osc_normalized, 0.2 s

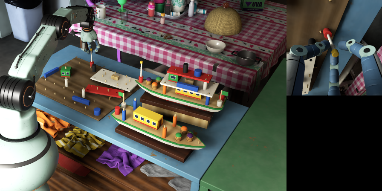R 706 238 113, 21 9 -97, 97 -15 19, 19, tips 0 -18 147, 15 9 147, -15 9 146. Base. Camera -726 -1010 1124, 70 43 -57, 54 -84 3

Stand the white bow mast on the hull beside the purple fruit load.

[-0.002, -0.004, -0.118, 0.000, 0.000, 0.000, 0.73, 0.000, 0.000, 0.000, 0.000, 0.000, 0.000, 0.000, 0.000, 0.000, 0.000, 0.000, 0.000]
